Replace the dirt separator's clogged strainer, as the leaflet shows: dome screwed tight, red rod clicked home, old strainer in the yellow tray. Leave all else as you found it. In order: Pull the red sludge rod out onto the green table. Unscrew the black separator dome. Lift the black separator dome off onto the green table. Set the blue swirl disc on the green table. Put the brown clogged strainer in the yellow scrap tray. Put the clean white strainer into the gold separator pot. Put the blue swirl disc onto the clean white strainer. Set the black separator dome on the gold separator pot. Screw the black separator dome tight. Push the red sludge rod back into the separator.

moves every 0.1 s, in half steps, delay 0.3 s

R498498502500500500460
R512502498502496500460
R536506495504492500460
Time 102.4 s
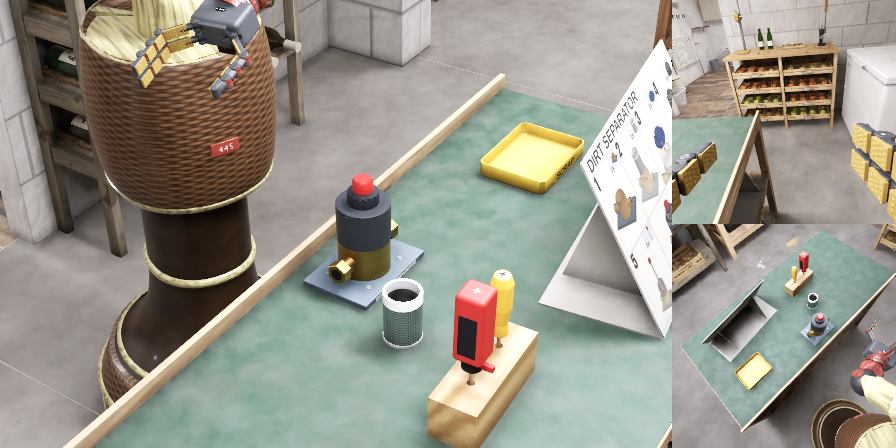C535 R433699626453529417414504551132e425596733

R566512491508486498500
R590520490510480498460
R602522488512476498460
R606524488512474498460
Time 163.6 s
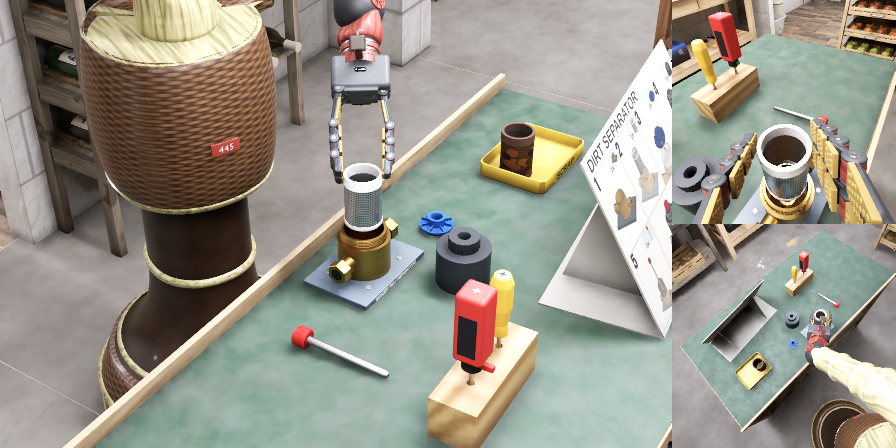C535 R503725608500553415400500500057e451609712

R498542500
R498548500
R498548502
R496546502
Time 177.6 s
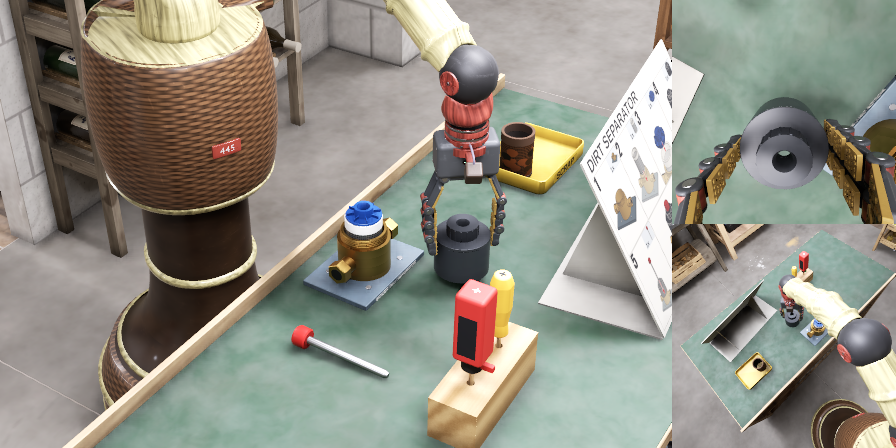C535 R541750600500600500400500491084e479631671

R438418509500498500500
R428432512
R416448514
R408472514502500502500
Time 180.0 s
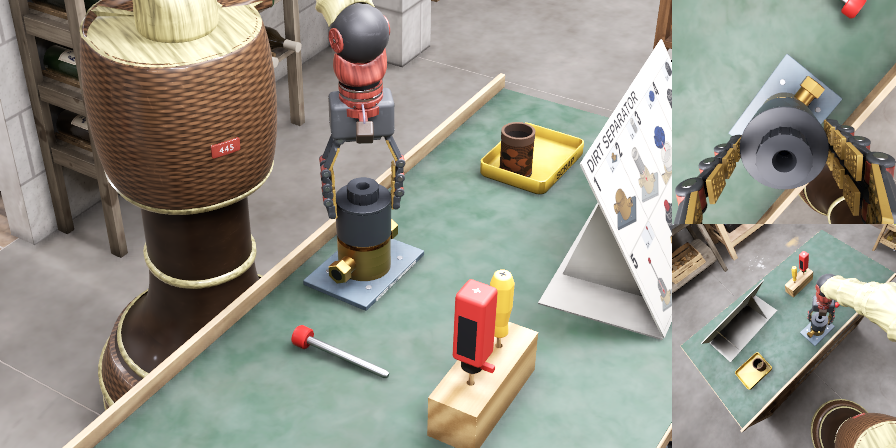C535 R504739606500600500400500491084e457607678

R498504502500612498500
R498504502500614498500
R498504502500616498500
R498504502500616496500
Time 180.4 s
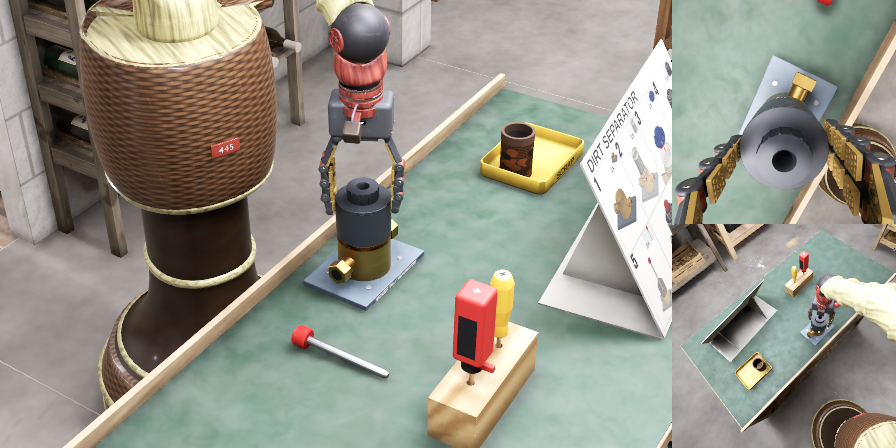C535 R504739606500600500403500522084e458608678

R500504502498614496500
R500504502498614498500
R500504500498616498500
R500504500498616498500
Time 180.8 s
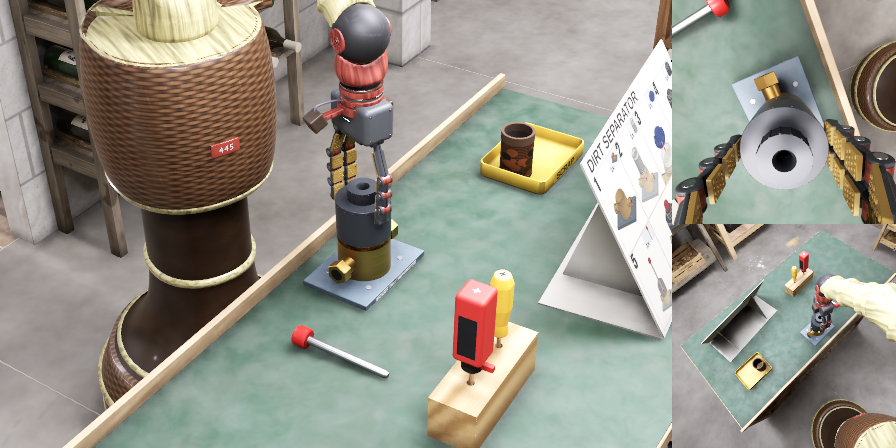C535 R504739606499600500451499587084e458608678

R500504500496616498500
R500504500496616498500
R500504498496616498500
R500504498496614500500
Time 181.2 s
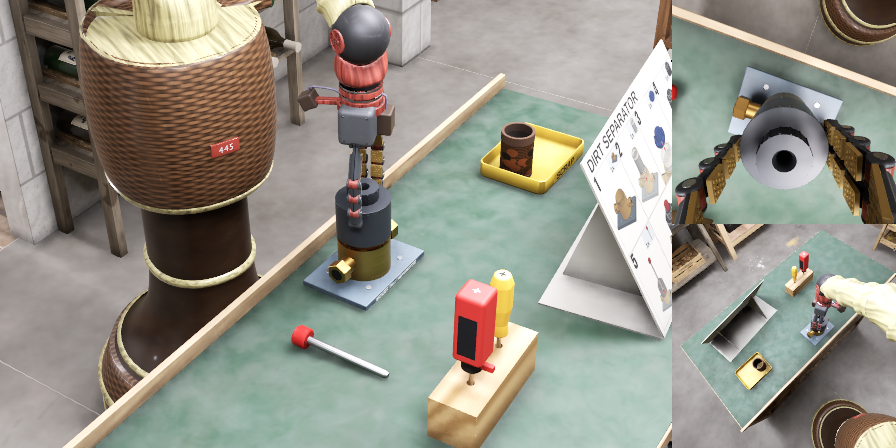C535 R503739606499600501532499595084e458609677

R500504498496614500500
R500504498496616500500
R498504496498616500500
R498504496498614500500
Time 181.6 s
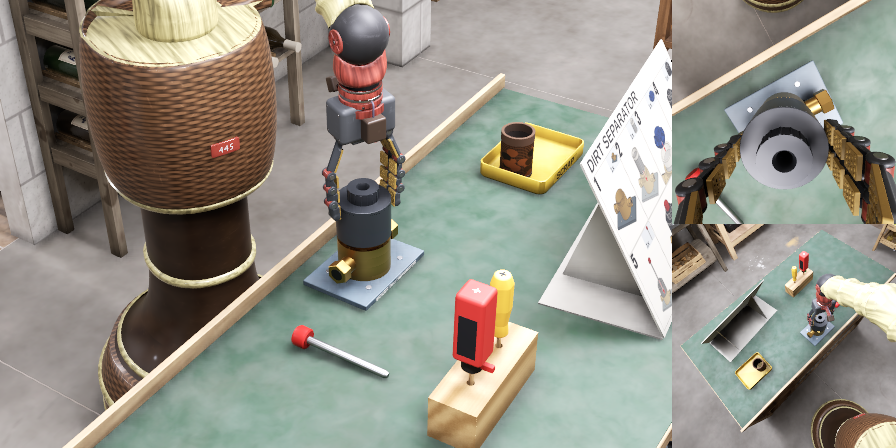C535 R504739607500600501592500540084e458609677

R498504496498614500500
R498504496498616500500
R496504498498616500500
R496504498498616500500
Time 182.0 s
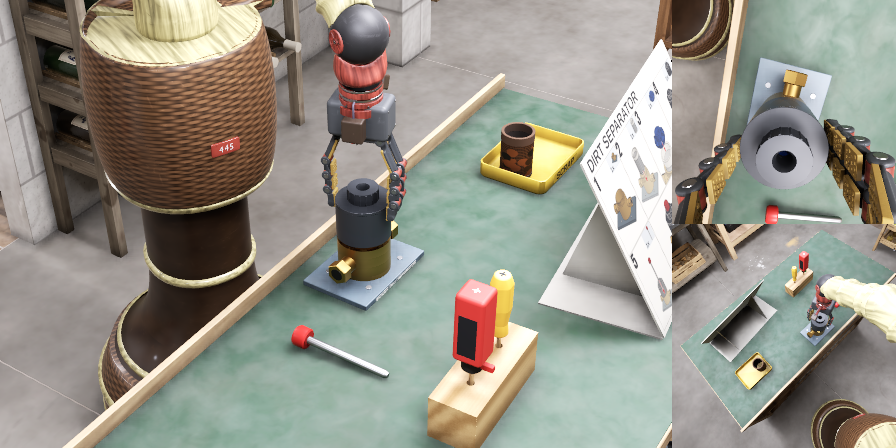C535 R504739607500600501591500459084e458609678

R496504498498616500500
R494504498498616500500
R494504498498614500500
R494506500498606500514
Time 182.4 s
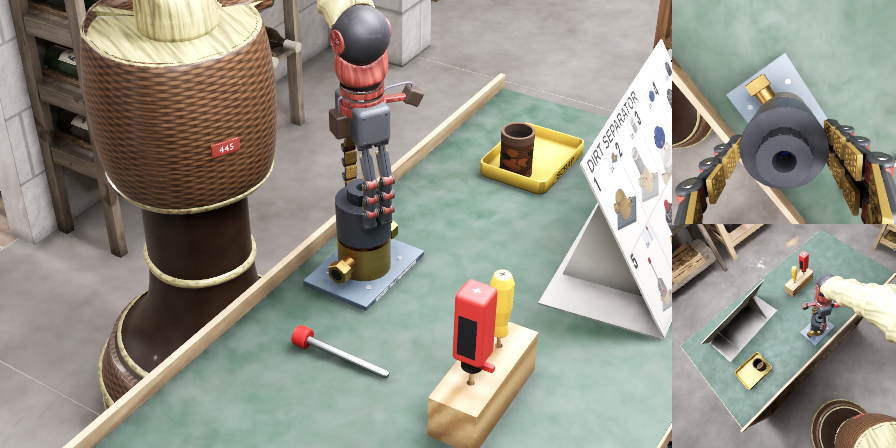C535 R504739606500600501530501405084e458609678

R494506500498568500500
R494506500498528500500
hold
hold
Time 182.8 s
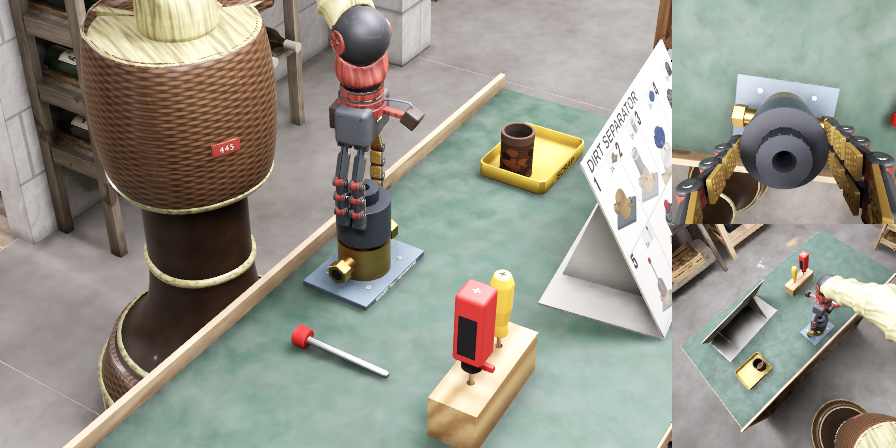C535 R504739606500600501451501413084e458609677

R498492504
hold
hold
R498498500500492500500
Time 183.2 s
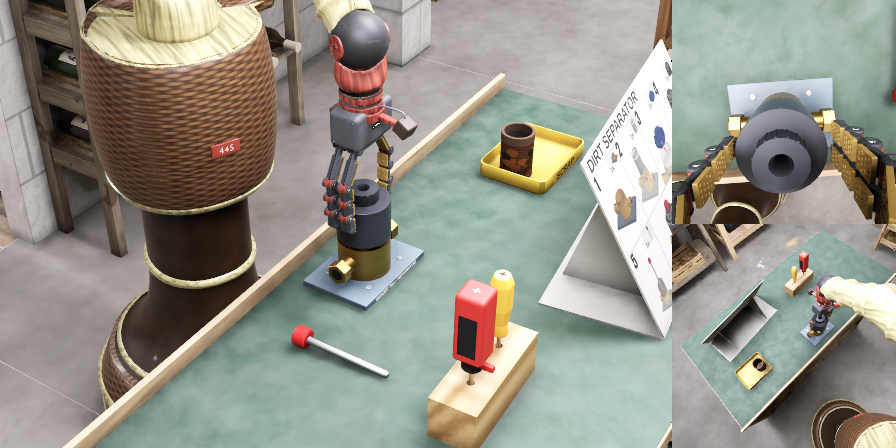C535 R504741606500600500441500419098e458609677

R498498500500454500500
R498496502500412500500
R496496502500390500500
R496496502500386500500
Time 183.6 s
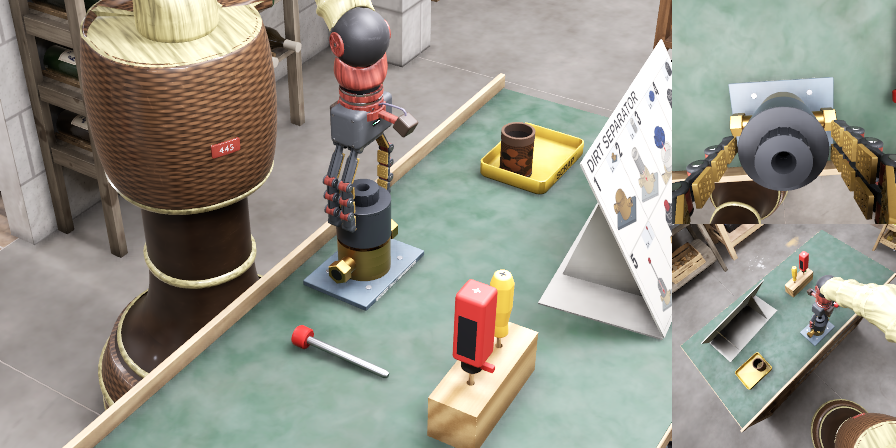C535 R504740606500600500443500418098e458609678

R496498500500386502500
R498498500500386502500
R498498500502386502500
R496496502502386500500
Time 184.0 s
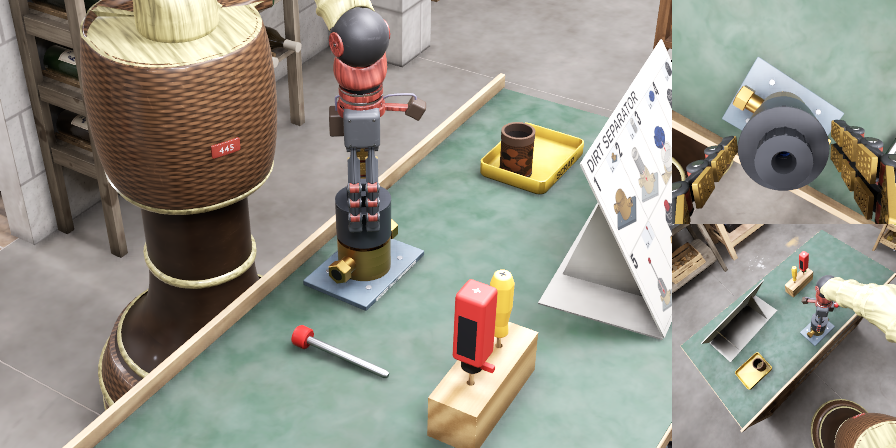C535 R504740606500600500511500401098e457609678

R496496502500386500500
R496496502500386500500
R498496502500386500500
R498496500500386500500
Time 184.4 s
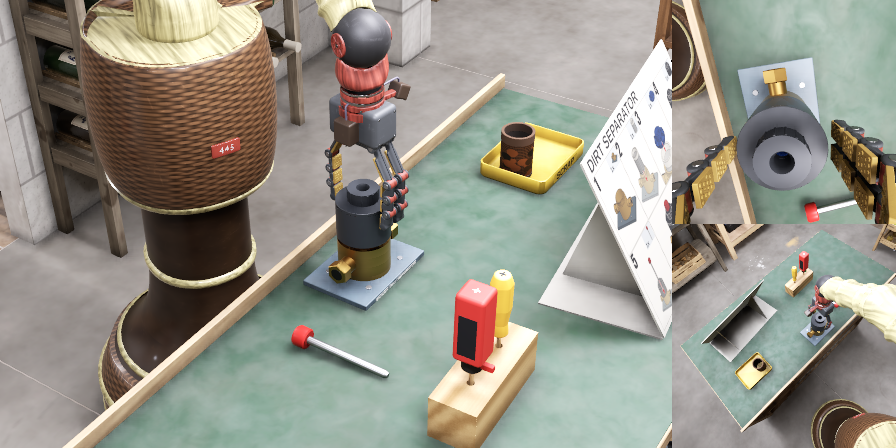C535 R504740606500600500582500442098e458609678

R496498500500386502500
R496498500500386502500
R498496500500386500500
R498496500500386500500
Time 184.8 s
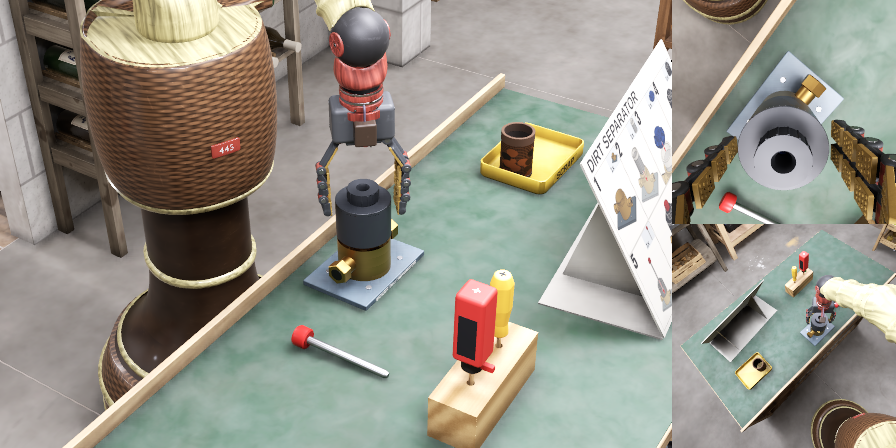C535 R504740606500600500598500522098e457609678

R498496502500388500500
R498496502500388500500
R498496500500386500500
R496496500500386500500
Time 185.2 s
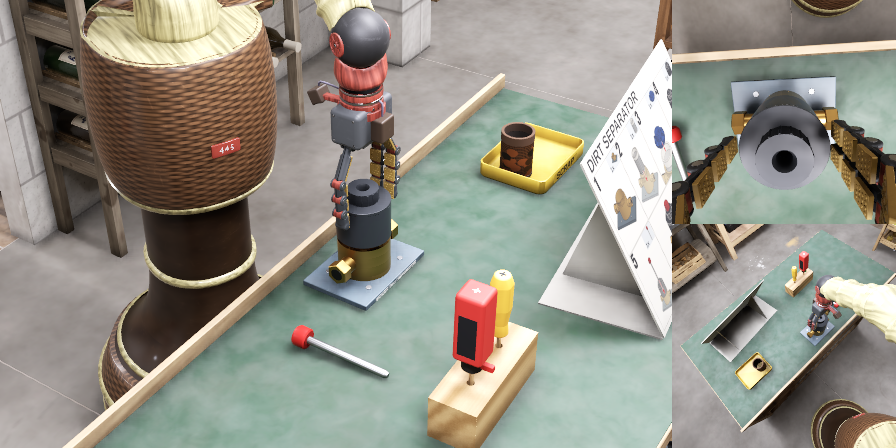C535 R504740606500600500549500587098e458609678

R496498500500386500500
R498496502498386500500
R498496502498386500500
R498496502500386502472
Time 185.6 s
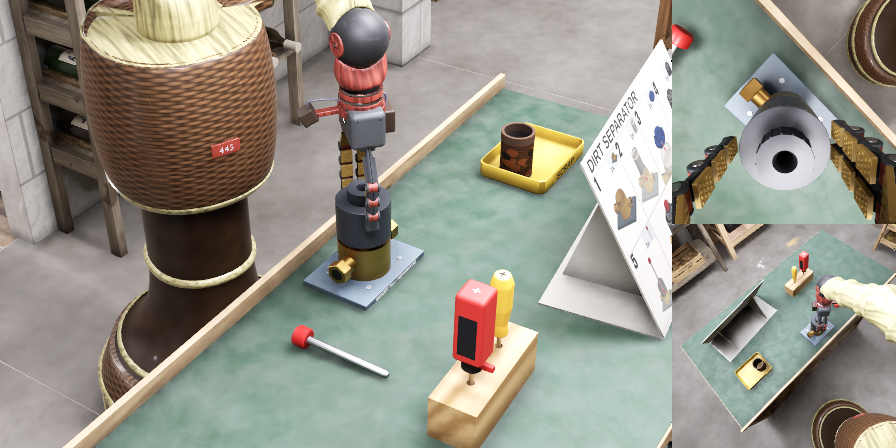C535 R504740606500600500468500595098e457609678

R498498500500386502500
R498498500500394500500
R496496502500434500500
R496494502500476500500
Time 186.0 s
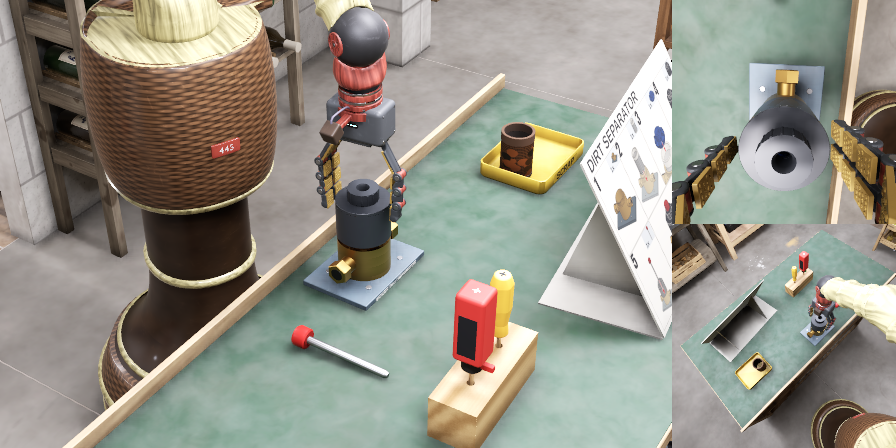C535 R504740606500600500408500540098e457609678

hold
hold
hold
hold
